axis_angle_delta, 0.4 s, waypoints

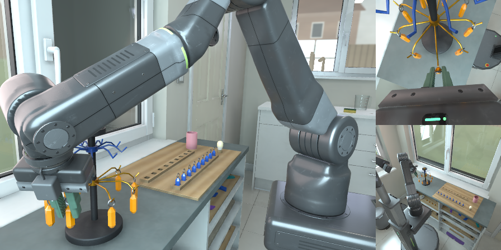R 512 371 123, 14 -35 -93, -93 -36 0, 16. Base. Camera 153 710 381, 34 -92 -19, -93 -36 3

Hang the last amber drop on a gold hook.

position: 0.4 -1.0 -1.2; gripper: 0.0
base: 0.0 0.0 0.0
